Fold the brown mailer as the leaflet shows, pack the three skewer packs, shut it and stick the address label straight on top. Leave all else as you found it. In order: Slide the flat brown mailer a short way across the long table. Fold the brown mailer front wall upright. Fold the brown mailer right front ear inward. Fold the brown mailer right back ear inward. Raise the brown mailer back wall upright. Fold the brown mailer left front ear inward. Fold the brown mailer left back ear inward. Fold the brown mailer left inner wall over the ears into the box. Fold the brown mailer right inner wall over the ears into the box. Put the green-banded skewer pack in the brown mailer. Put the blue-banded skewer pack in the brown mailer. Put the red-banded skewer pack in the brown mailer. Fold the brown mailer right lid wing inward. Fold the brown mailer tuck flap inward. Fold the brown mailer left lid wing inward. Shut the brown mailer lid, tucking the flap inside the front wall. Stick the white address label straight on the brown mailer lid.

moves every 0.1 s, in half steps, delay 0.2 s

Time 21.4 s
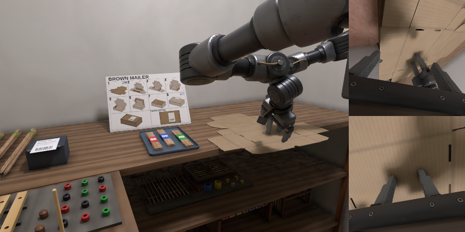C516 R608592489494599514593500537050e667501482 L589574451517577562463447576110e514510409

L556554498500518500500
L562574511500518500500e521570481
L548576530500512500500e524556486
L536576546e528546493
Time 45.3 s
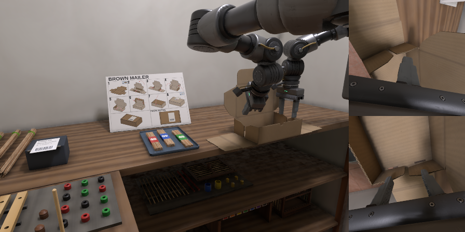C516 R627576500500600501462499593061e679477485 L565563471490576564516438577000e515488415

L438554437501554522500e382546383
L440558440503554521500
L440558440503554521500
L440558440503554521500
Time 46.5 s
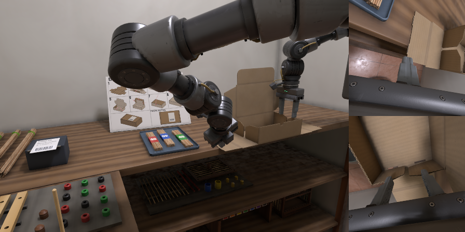C516 R627576500500600501462499593061e678477485 L539585443517575564582453533000e479503366

hold
L500502504
L501504506
hold
L500502504
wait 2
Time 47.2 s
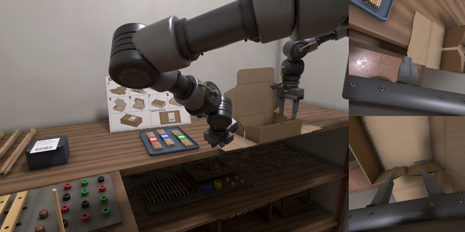C516 R627576500500600501462499593061e678477485 L539585443517575564582453533000e479503366

L498532513507496496500e508530498
L500562523513492495500e515560494
L507574528517490493500e524576498
L515552530516492495500e528566505
L522504526510494497500
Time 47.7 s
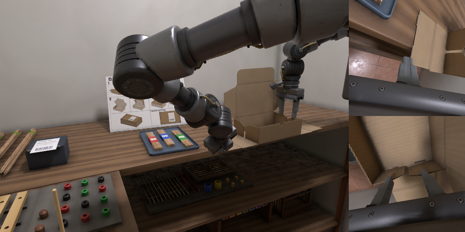C516 R627576500500600501462499593061e679477485 L539594446517570570579448533000e482512366

L525456523
L525428523501500502500
L530422524
L538426526498502504500e502450547
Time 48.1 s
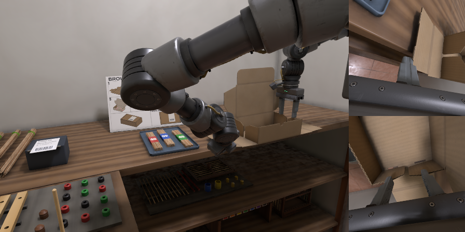C516 R627576500500600501463499593061e678477485 L543589450515566573577446533000e483513368

L541430527496502505510
L546434531491502505508
L548440535490504506527
L548448544487506505500
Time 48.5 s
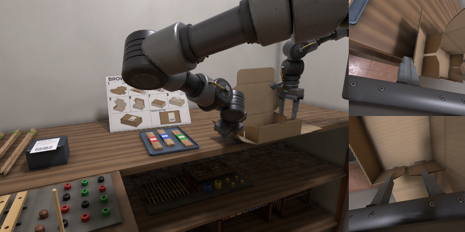C516 R627576500500600501462499593061e678477485 L550575454514568572579449533006e484503378

L545460555483506507540
L540474569481506504540e559436591
L536486578482508501540e559454574
L534496582486506499528e554474561
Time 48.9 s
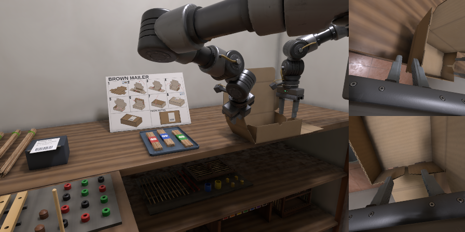C516 R627576500500600501463499593061e678477485 L559566464515575564582455534037e494489396

L537502576489504497500e554490554
L540508558493502500500e553498548
L541514539495502503500e552502542
L538522526494502506500
